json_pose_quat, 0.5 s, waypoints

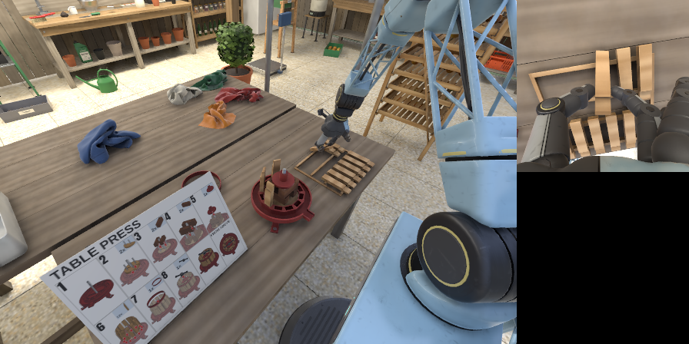R 541 -498 72, 18 -10 -98, -25 -97 5, 25, tips 0 -25 176, 30 122 160, 0 23 178, -30 120 161. Camera 219 372 744, 46 -55 -70, -76 -65 2
{"arm": {"position": [0.541, -0.498, 0.072], "rotation": [0.039, 0.987, -0.125, 0.097], "gripper": 0.025, "thumb": [0.000, -0.025, 0.176], "index": [0.030, 0.122, 0.160], "middle": [0.000, 0.023, 0.178], "ring": [-0.030, 0.120, 0.161]}}

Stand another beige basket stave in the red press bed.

{"arm": {"position": [0.565, -0.499, 0.123], "rotation": [0.047, 0.977, -0.131, 0.160], "gripper": 0.021, "thumb": [0.000, -0.024, 0.176], "index": [0.030, 0.122, 0.159], "middle": [0.000, 0.021, 0.177], "ring": [-0.030, 0.122, 0.159]}}
